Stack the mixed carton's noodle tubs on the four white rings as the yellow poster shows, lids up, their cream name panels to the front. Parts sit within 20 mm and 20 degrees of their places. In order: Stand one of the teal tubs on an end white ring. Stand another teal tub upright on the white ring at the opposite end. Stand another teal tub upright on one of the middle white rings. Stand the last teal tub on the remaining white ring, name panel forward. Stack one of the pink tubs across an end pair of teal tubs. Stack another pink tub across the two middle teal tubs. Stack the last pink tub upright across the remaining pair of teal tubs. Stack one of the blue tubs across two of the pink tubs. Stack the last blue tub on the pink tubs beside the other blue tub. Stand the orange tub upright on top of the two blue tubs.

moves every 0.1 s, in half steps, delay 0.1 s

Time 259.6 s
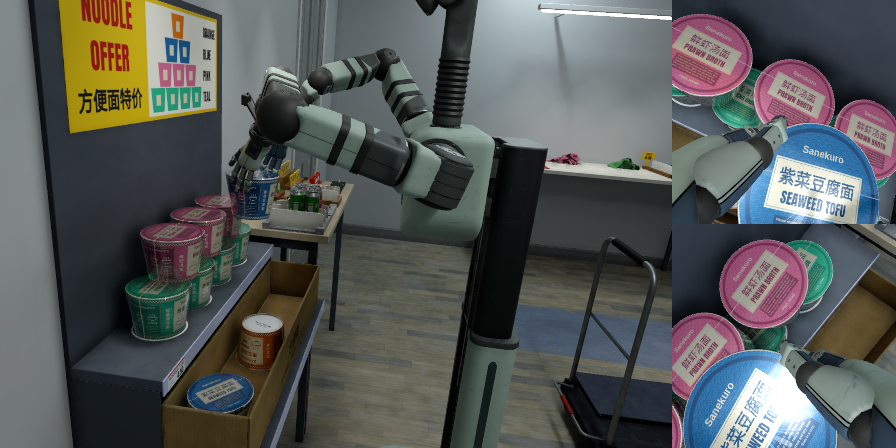C517 R457550569457547423495584554023t551578571i527610591m505619595r482613591e538485621 L455550558508544590555423533025t551421570i527389591m505377593r482392594e483514462

R435464434498508501500 L434460450504514499500
R419486429498508501500 L420484446504514499500
R411496429497506503500 L412496446504510499500
R410500433 L411500450
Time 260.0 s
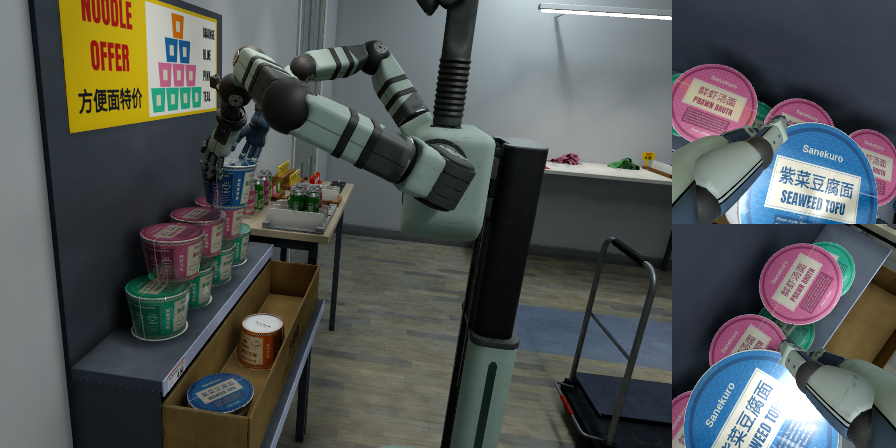C517 R441544558452548427499583555024t551578571i527610591m505619595r482613591e528482607 L439544547515544589557423529026t551421570i527389590m505377593r482392594e486509458

R412500438497500503500 L415500455504506499500
R428508449 L433508467504504501500
R448518459 L452518479
R472528475 L479528494
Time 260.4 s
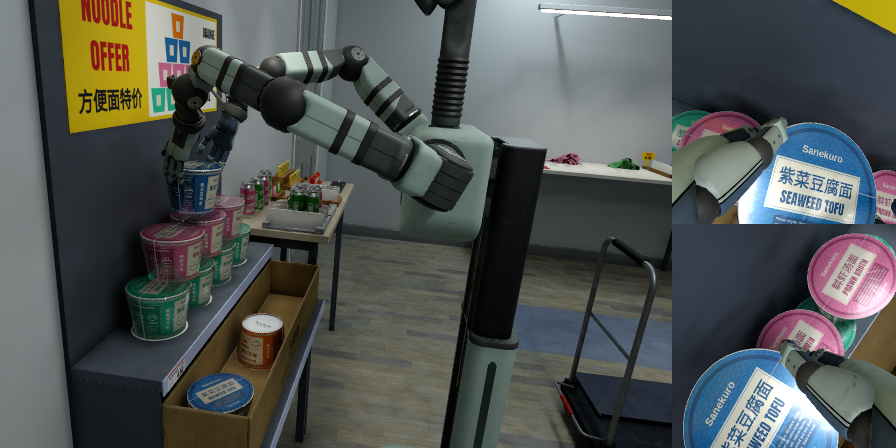C517 R424546547450548428500583555024t551578571i527610591m505620595r482613591e514487592 L421546536516544589558423528026t551421570i527389590m505377593r482391593e485508462

R491532487 L499532504
R500524492m500496503 L508526509i500504503
R502514492r500502497 L510516509
R504506495t501499500i500497502m500499501r499503497 L509506505t501501501i500501501m500498498r501502501
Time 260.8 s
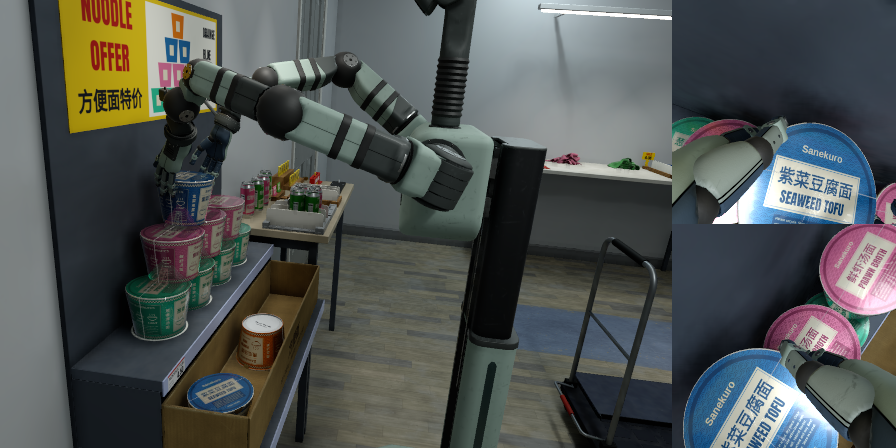C517 R421552546450548428500583555024t551578571i527610590m505620595r482614591e510491589 L418552535515544588558423528026t551421570i527389590m505377593r482391593e484512463

R505500497t504497501i500504497m500504497r499504495 L506502502t505503502i500496497m500497496r500494496
R507498504t507495502i500507494m500507494r499506494 L503498497t506504502i501493494m500496495r499490492
R509496511i500508493m500507493 L500498492502502499500t506504502i501494494r499490491
R509496513m500504496 L499496489
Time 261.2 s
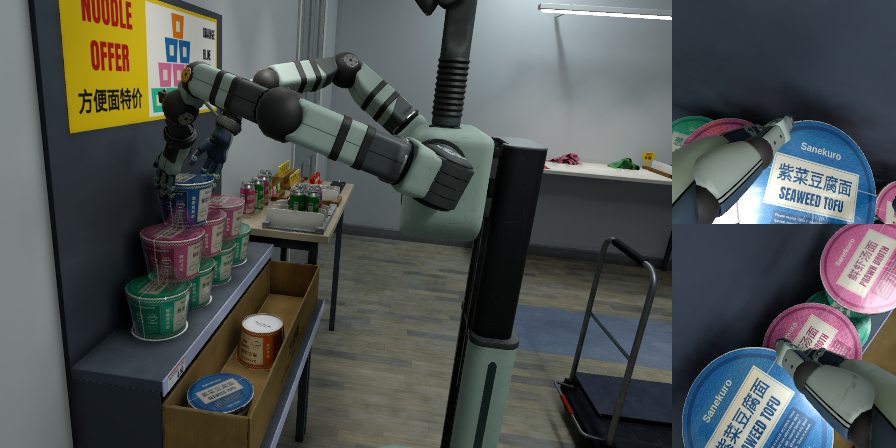C517 R422553546450547427499584555032t555575572i528615587m505625591r481617587e510491590 L418552534517543589558423527032t555424572i528383586m505376592r482384588e484512462

R507496511i500502498 L500496492r500498498
hold
hold
hold
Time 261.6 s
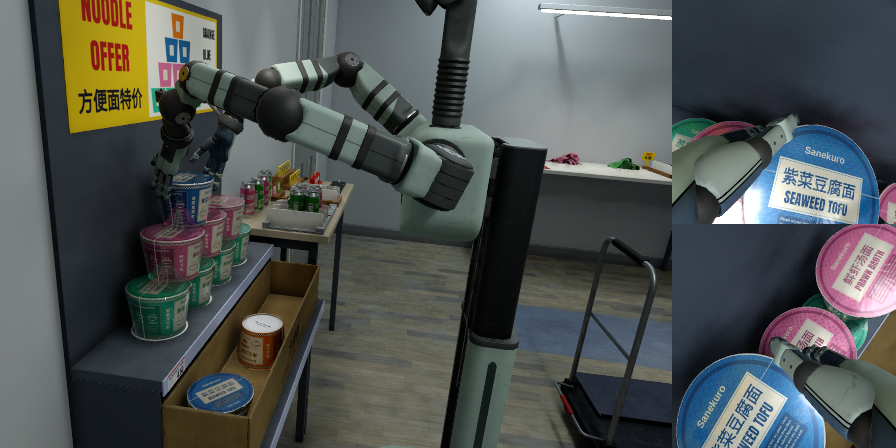C517 R423552548450546427499584554036t558574573i528618584m505627588r481620585e511491592 L418552533517543589558423526034t558426573i528384586m505376591r482380584e484512462

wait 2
R504500501 L506502502
L508502502
R504498501 L506500500
R504498501
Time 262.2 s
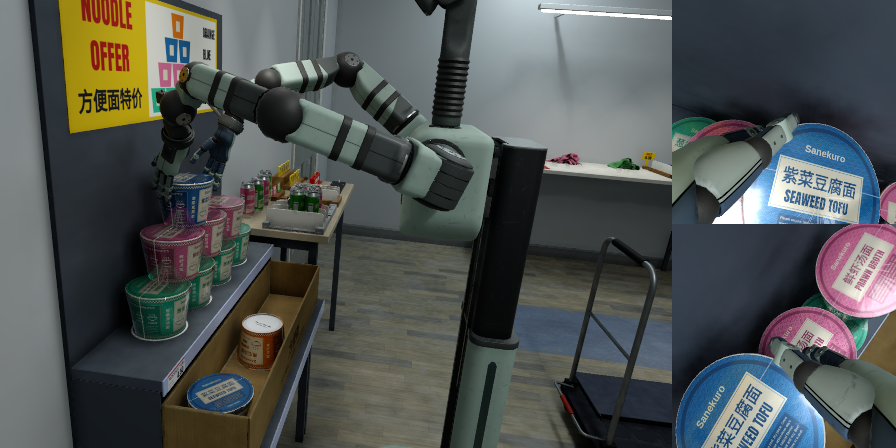C517 R423553548450546427499584554036t558574573i528618584m505627588r481620585e511491592 L418552533517543589558423526034t558426573i528384586m505376591r482380584e484512461

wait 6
Li500498498
hold
hold
hold
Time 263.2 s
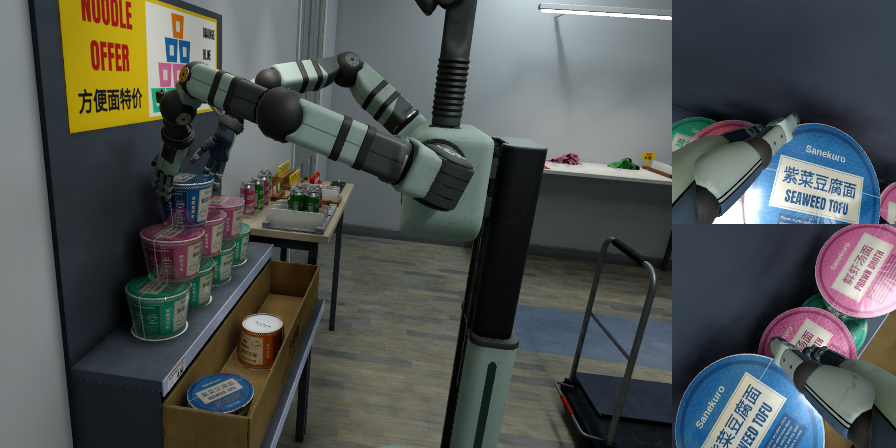C517 R423553548450546427499584554036t558574573i528618584m505627588r481620585e511491592 L418552533517543589558423526035t558426573i528382585m505375591r482380584e484512461

hold
hold
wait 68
R504496501 L504496499
R504480501498500499500 L504480499
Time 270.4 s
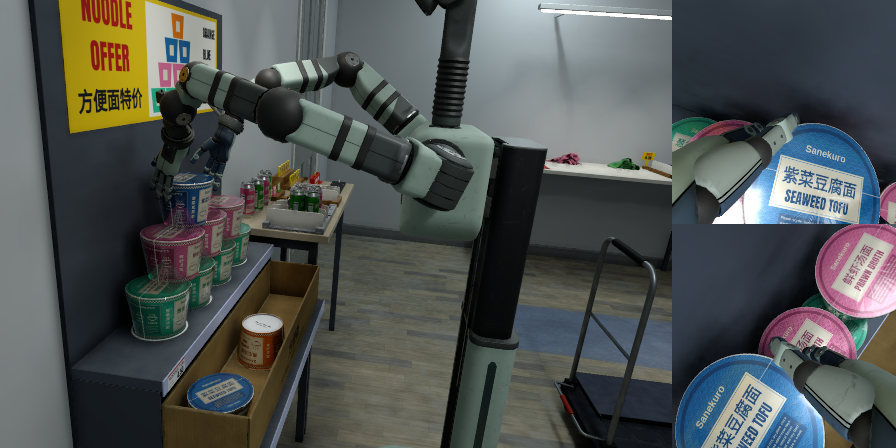C517 R423553548450546427499584554036t558574573i528618584m505627588r481620585e511491592 L418552533517542589558423526036t558426573i528382584m505374589r482380584e484512461

R506458502 L502460499
R509436499500498500500 L508438494500498500500
R514424488501494502500 L516424488498494499500
R523428465503488505500 L531426468495484496500
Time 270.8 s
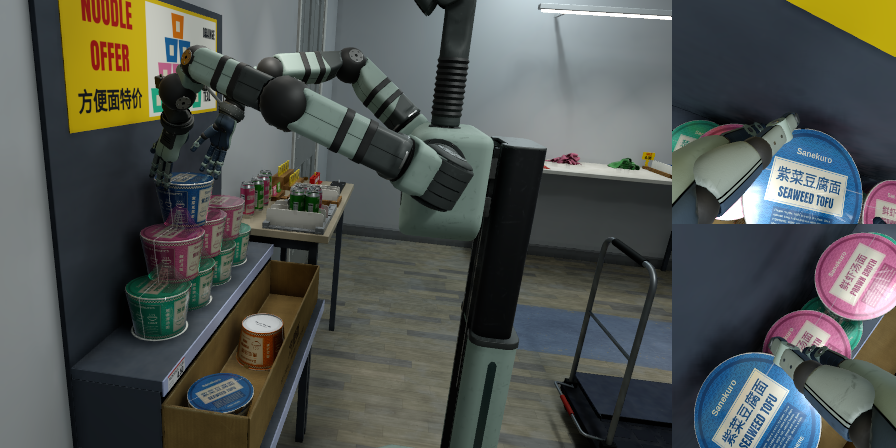C517 R423543548451546426498584554036t558574573i528618584m505627588r481620585e513488592 L418543532516543589557423527036t558426573i528382584m505374589r482380584e485508463

R532442443502480507500 L546440447494474494500e527460447
R541466427501476509500 L553464430492466491500e537462421
R546488418503474509500 L555486423493464489500e544466419
R549508417503474511500 L557506423493466489500e542478423
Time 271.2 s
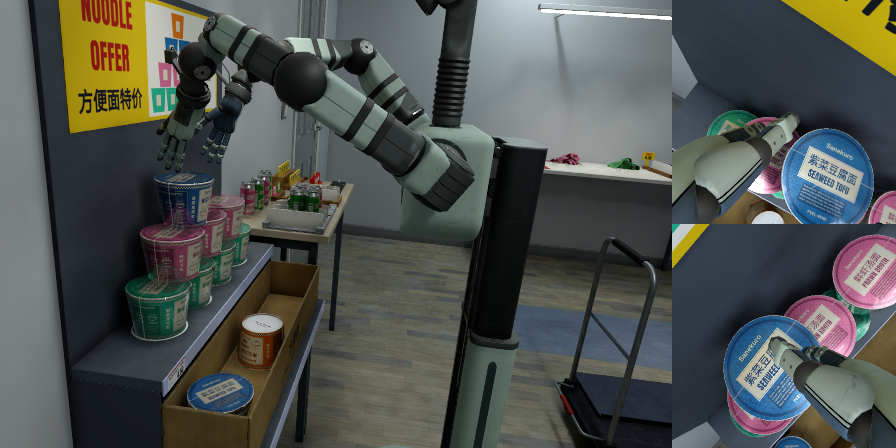C517 R431533535460545420485583554036t558574573i528618584m505627588r481620585e518482588 L426532520500546589546422541036t558426573i528382584m505374589r482380584e492499453

R547524420501478511500 L553522429493470489500e540488431
R541548435499482510500 L545548441494476492500e527506439
R534572450500486508500 L536570452494480494500e515528446
R527588460500488506500 L528588463495484494500
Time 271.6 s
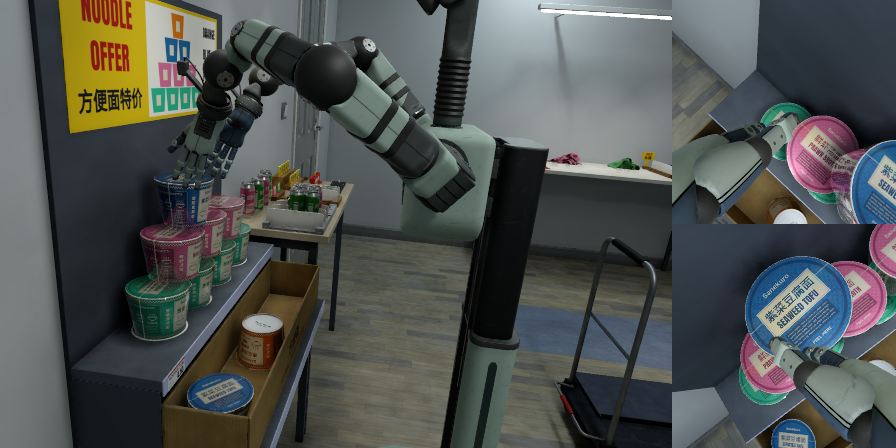C517 R440540519470543415471581552036t558574573i528618584m505627588r481620585e518481586 L436539505484550585531421553036t558426573i528382584m505374589r482380584e501496436

R524596463500490506500 L525596468497486495500
R525600466500492506500 L525598468497486497500
R528598465500490508500 L527596466497486497500
R527598466500490508500 L528594469499488498500
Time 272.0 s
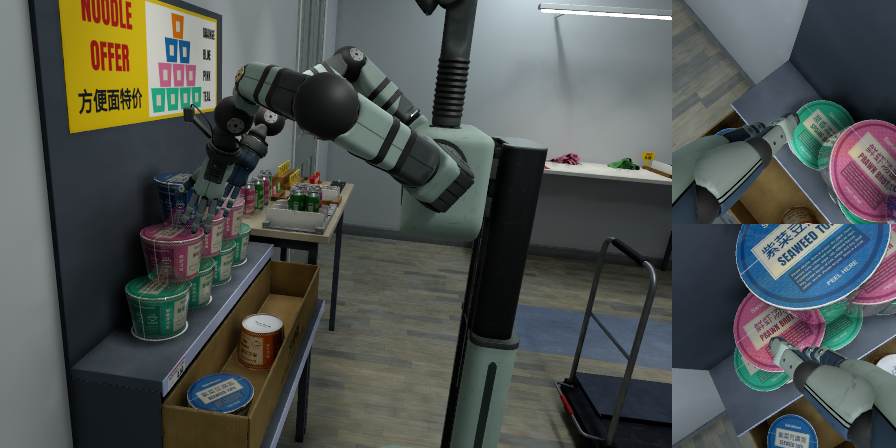C517 R445561510474542413463579550036t558574573i528618584m505627588r481620585e512488583 L441560497477553582522421558036t558426573i528382584m505374589r482380584e502506426

R525598468500490508500 L526596468499486498500
R525600466500490508500 L525598468497484497500
R525600466500490508500 L525598468497486497500
R525600466500488508500 L526598468499486498500e505552476
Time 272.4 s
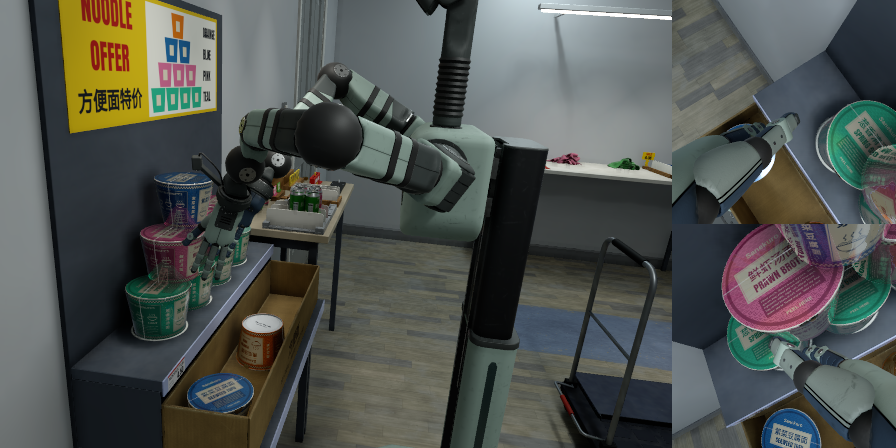C517 R449580503478541412455576547036t558574573i528618584m505627588r481620585e503498578 L445579490470554578515421560036t558426573i528382584m505374589r482380584e503515419

R525598468500488508500 L526596468498484499500e504554480
R525598468499488510500 L526596468498482499500
R525598468497486510500 L526598468499482498500
R525598468497486510500 L526596468501482498500
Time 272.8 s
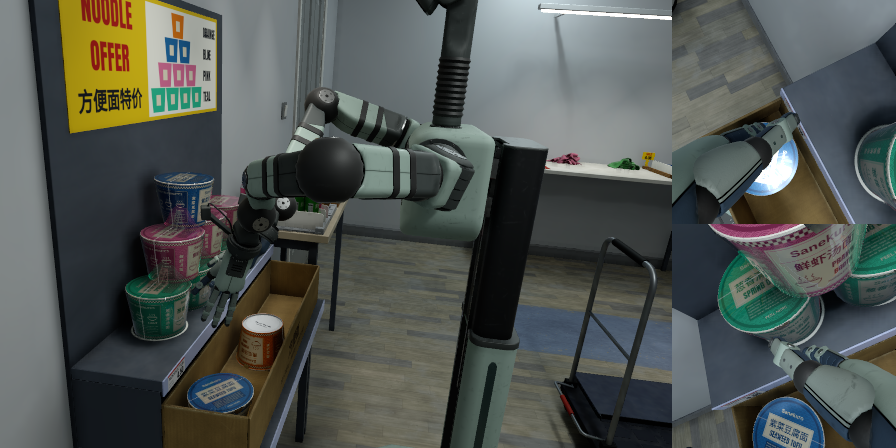C517 R455605495484539409445573541036t558574573i528618584m505627588r481620585e497514570 L451603482461556573505422562036t558426573i528382584m505374589r482380584e505526415

R523598467499486510500 L525596468500480500500
R523598467499486510500 L525596468500480500500
R522592469497486510500e500612492 L526592470498482499500
R518572476498488508500e504602507 L520572477498486499500
